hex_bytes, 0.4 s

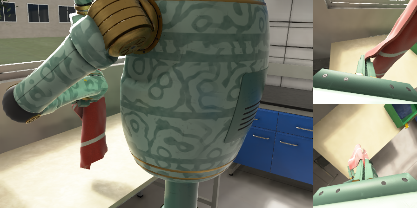R -251 96 1202, 9 95 29, 87 -21 44, 3. L -298 305 1110, -50 48 72, 85 13 50, 3. Base. Camera 684, 1 27 96, 100 -3 0

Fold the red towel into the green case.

7FA83C8118428545DBFFB83F76C7767747B8929FFF800800800
